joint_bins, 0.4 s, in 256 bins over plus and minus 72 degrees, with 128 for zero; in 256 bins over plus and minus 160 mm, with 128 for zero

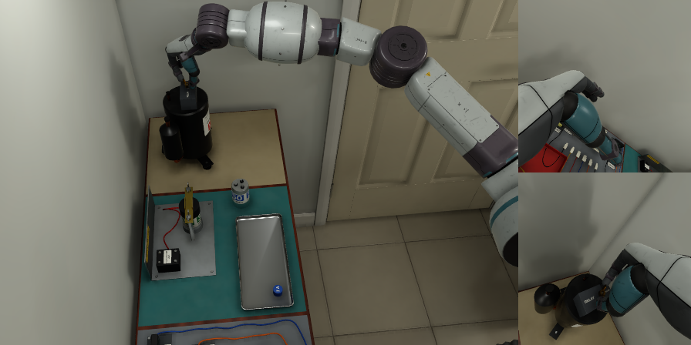R joints -22 131 51 50 89 -65 45, 920 -705 297, 1 1 -100, 70 -72 0, 15, tips 21 34 153, 23 82 154, 9 56 78. L joints 86 51 -6 124 61 -90 104, 716 280 425, 47 -77 -44, -79 -59 17, 119, tips 21 13 152, 30 -130 154, 6 -130 154. Torso joints 295. Base. Camera 717 427 1259, 0 -63 -77, -100 1 -1

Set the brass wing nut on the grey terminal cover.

126 136 122 120 125 114 157 27 126 121 129 127 135 130 128 128 128 128 128 128 128 128 128 128 255 128 128 128 128 128 128 128 128 128 128 128 128 128
